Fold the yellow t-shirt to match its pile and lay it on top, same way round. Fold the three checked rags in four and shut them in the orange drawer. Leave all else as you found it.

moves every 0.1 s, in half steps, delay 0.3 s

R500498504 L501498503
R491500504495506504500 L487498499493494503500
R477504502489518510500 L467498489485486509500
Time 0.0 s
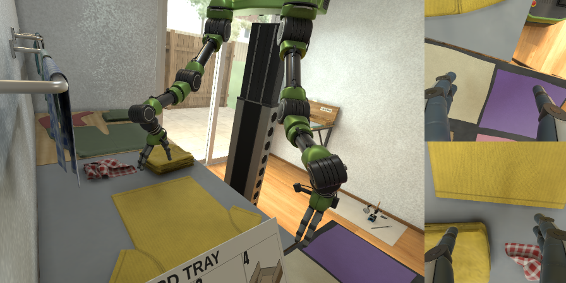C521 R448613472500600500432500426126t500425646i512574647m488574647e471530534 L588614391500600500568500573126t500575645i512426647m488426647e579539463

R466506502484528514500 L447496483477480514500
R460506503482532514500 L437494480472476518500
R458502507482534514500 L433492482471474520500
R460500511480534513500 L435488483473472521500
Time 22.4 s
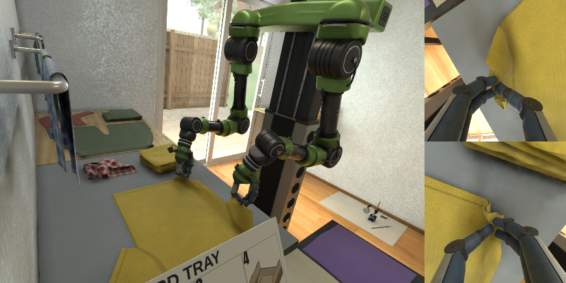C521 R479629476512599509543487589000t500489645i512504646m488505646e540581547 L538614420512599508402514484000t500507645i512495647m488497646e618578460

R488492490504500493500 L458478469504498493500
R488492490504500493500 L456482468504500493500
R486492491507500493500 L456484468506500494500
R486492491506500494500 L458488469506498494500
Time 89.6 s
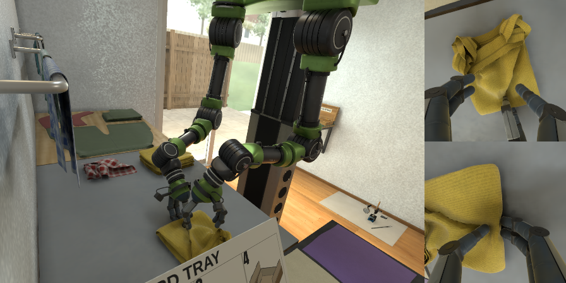C521 R486634407516597483434523572015t500482646i512515646m488514647e501566506 L504617389500600500405500468069t500544645i512458647m488458646e590565445

R502502501t500506500i500496501m500495500
Rt500502499i500495500m500494499
Ri500495500m500493499
Ri500493499m500493499
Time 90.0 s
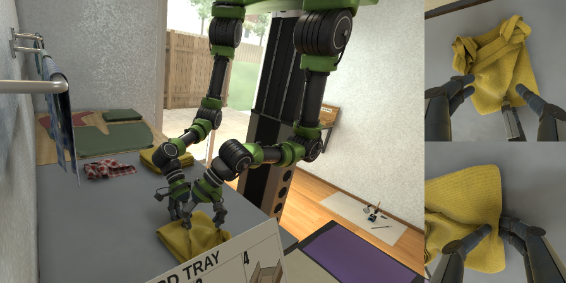C521 R486634407516597483434523572009t500486646i512512647m488511647e501566506 L504617389500600500405500468069t500544645i512458647m488458646e590565445

Rm500493499
Ri500494499m500493499
Rt500502499i500494499
R502502501i500497500m500497499
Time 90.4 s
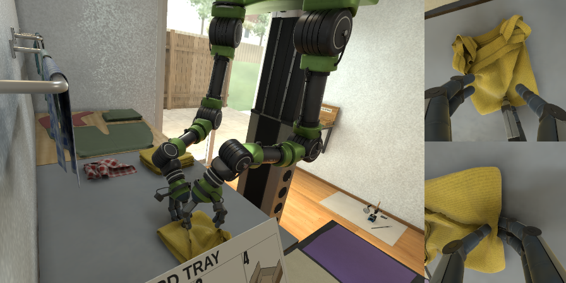C521 R486634407516597483434523572005t500485646i512507647m488507647e501566506 L504617389500600500405500468069t500544645i512458647m488458646e590565445

Rt500514494i500491495m500489494
R502504501t500526487i500483490m500480489
Rt500533480i500477485m500474484
R501502503t500531482i500479487m500475485
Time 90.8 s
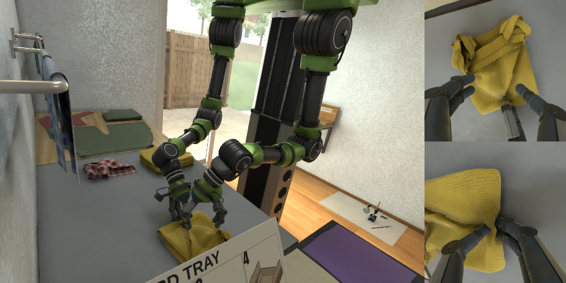C521 R486634407516597483435523572003t500484646i512504647m488505648e501566506 L504617389500600500405500468069t500544645i512458647m488458646e590565445

hold
hold
R502502501
hold
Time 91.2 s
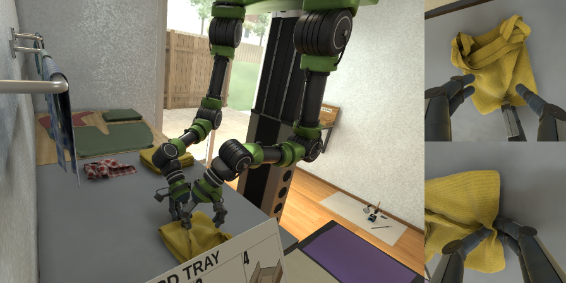C521 R486634407516597483435524572000t500488644i512501645m488504646e501566506 L504617389500600500405500468069t500544645i512458647m488458646e590565445

hold
R502504501
hold
R501502503
hold
hold
R502504501
hold
hold
R501502503
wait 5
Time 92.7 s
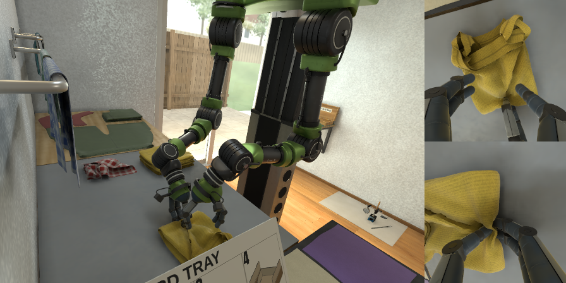C521 R486634407516597483434524572000t500488644i512501645m488504646e501566506 L504617389500600500405500468069t500544645i512458647m488458646e590565445

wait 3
R502500501 L500510504
L497520508
R502498501 L497528512
R502496501 L497530512
R502494504 L497530512
R502494504 L497530512
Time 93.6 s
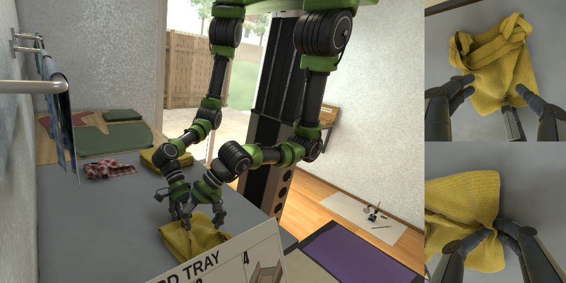C521 R486634407516597483435524572000t500488644i512501645m488504646e501566506 L503619390501600500405500468069t500544645i512458647m488457646e590565445

R502494501 L497532512
R499494502 L497530512
R494494510 L499522506
R487494518
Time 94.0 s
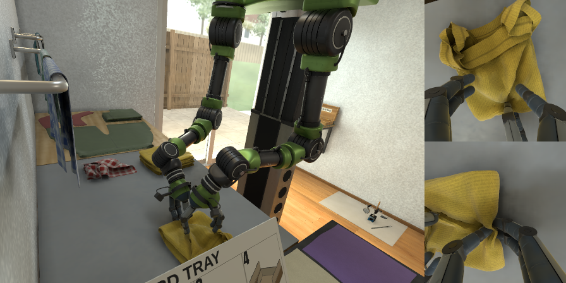C521 R486633407516597483434523572000t500488644i512501645m488504646e501566507 L502625391501600500405501468069t500544645i512458647m488457646e591565445

R481494523 L502502497
R479494527 L504500498
R477496528 L505498496
R477496528 L505500496
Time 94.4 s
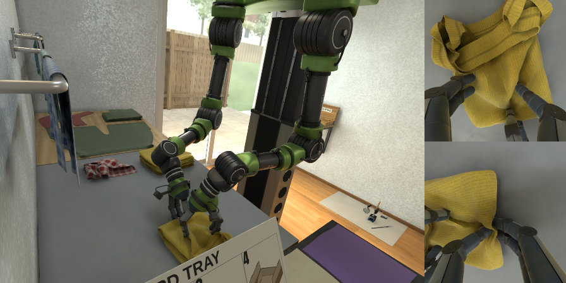C521 R484633409516597483434523572000t500488644i512501645m488503647e501566508 L502628392501600500405500468069t500544645i512458647m488457646e591565444

R477496526 L505500496
R477496526 L505500496
R479496527 L505498496
R477496528 L505498496
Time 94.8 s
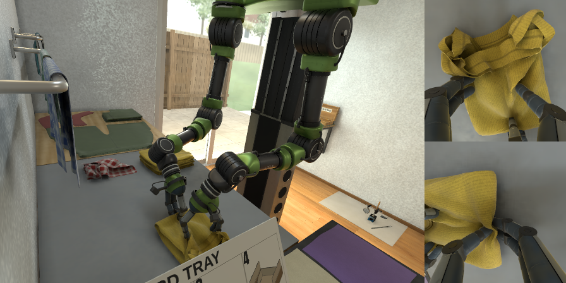C521 R480632414516597483434524572000t500488644i512501645m488503647e501567510 L503628391500600500405500468069t500544645i512458647m488457646e591565445

R479496527 L505500496
R477496528 L504500498
R479496527 L504500498
R477496526 L504498498
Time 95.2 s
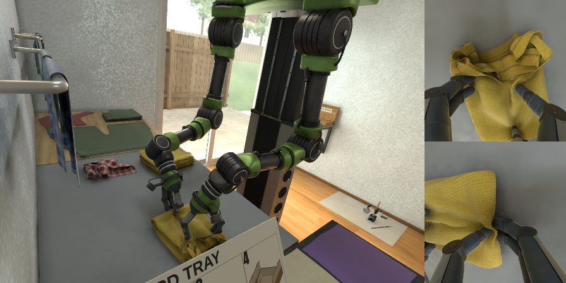C521 R476631418516597483434524572000t500488644i512501645m488503646e502567512 L503628390500600500405500468069t500544645i512458647m488457646e591565445

R477494526 L505500496
R477494526 L505500496
R479494527502500501500 L507500497
R479496527 L505498496
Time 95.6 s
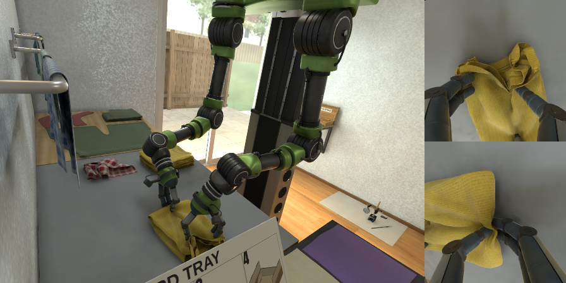C521 R472631422516597483434524572000t500488644i512501645m488503647e502567513 L504628389500600500405500468069t500544645i512458647m488457646e590565445

R477496528 L505498496
R479496527 L505500496
R486496519
R494498510
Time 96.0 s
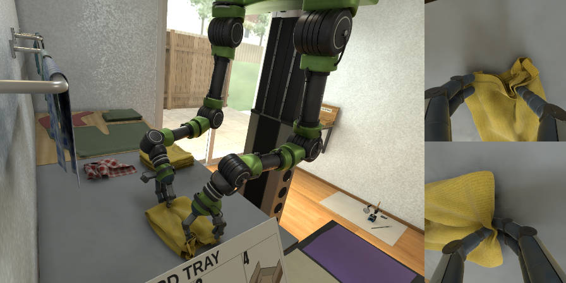C521 R468630426516597483434523572000t500488644i512501645m488504647e502567515 L505628388500600500405500468069t500544645i512458647m488457646e590565446

hold
hold
hold
L502498501
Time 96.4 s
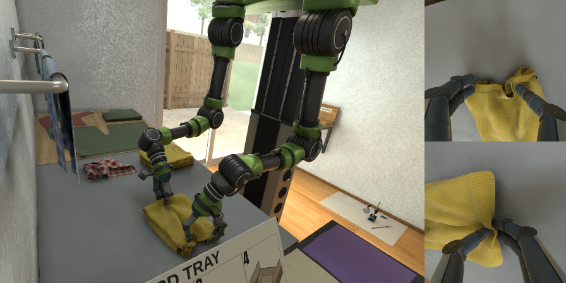C521 R466630429516597484434523572000t500488644i512501645m488503646e502567515 L505628388500600500405500468069t500544645i512458647m488457646e590565446

R498496503
R494488510 L503492499
R487478518 L504488498501500503500
R483472523 L504484498
R481470523 L504484498
R481468523 L504484498
R482466522 L503482499
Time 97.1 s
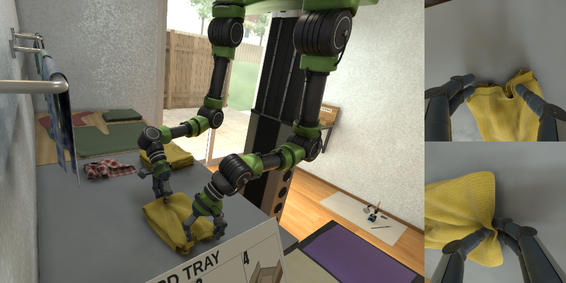C521 R465628430516597483434523572000t500488644i512501645m488503646e502567516 L505627388500600500405500468069t500544645i512458647m488457646e590565446

R487458518502502504500 L504476505499502502500
R494450513505502508500 L504472509498502503500
R498444511505504510500 L505468515497502505500
R501442510505504510500 L504466517494502506500
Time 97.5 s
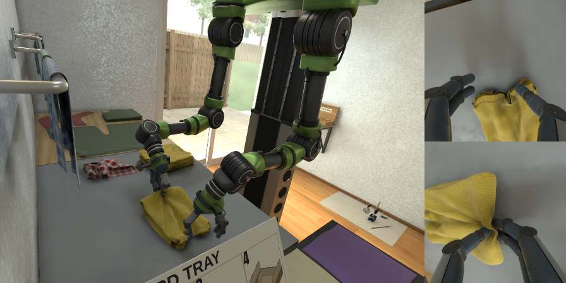C521 R462623434516597483434523572000t500488644i512501645m488503647e503567517 L506624387499600500405499468069t500544645i512458647m488457646e590565447

R500442512505504510500 L503466518494504506500
R499442509505504510500 L502466515494504506500
R498442511505504510500 L504466517496504507500
R499442509505504510500 L502466515496504507500
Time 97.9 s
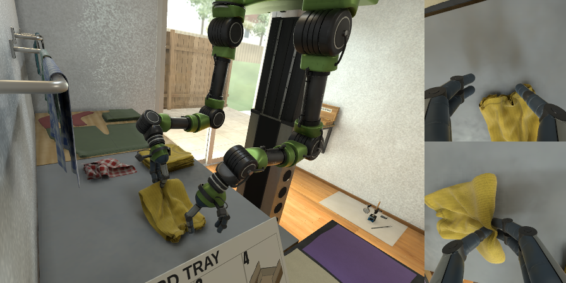C521 R461614436510599486435517574000t500488644i512501645m488504647e504567518 L506619389496600498405496470069t500544645i512458647m488457646e594564449

R498444511504504509500 L503468518497504505500
R501448510504506509500 L503468518497504505500
R501450510502506508500 L503468518495504504500
R501452510502508508500 L501470517495506504500
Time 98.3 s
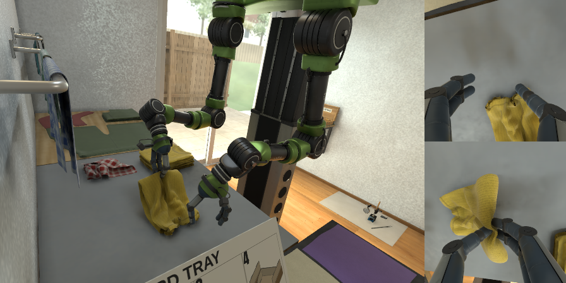C521 R460604437503599489436511576000t500488644i512501645m488504647e505568519 L506613392493600495404492472069t500544645i512458647m488457646e597563450

R498452511501508510500 L501470517495506504500
R498452511501508510500 L502470515497506505500
R498452511502508508500 L502470515497506505500
R501450510502506508500 L502470515497506505500
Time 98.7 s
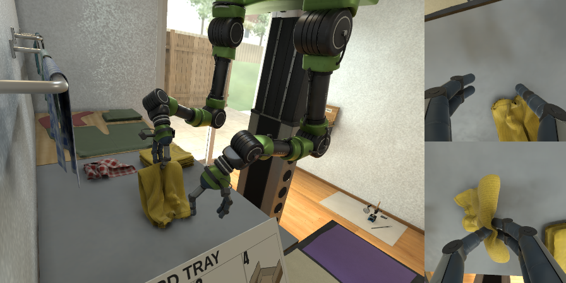C521 R460596439498599490438507578000t500488644i512501645m488504647e505568519 L506608394490599493404489475069t500544645i512458647m488457646e600562451

R501450510502508508500 L503470518495506504500
R499456509502506508500 L502472515495506504500
R500470507 L503480511
R500484504501502503500
